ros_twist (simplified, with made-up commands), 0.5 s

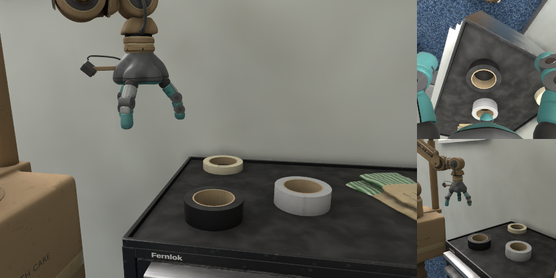R 318 200 247, 2 0 -100, 5 100 0, 127, tips 0 -74 120, 64 37 120, -64 37 120. Camera 567 -417 350, -18 96 -24, 98 18 0

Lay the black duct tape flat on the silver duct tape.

twist: {linear: {x: 0.074, y: 0.070, z: -0.145}, angular: {x: 0.04, y: -0.21, z: -0.65}}
gripper: {position: 0.089}
thumb: {thumb_x: 0.000, thumb_y: 0.033, thumb_z: -0.001}
index: {index_x: -0.028, index_y: -0.017, index_z: -0.001}
middle: {middle_x: 0.028, middle_y: -0.017, middle_z: -0.001}
